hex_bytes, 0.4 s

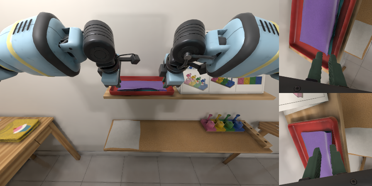R 116 200 369, 0 83 56, 0 56 -83, 19. L -95 201 370, 0 83 56, 0 56 -83, 14. Base. Head 0 34. Camera 711, 0 57 82, 100 0 0

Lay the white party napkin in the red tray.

7FF9586AF7157FB7FFD457FD94F6B37328067FFDF7800800800800800
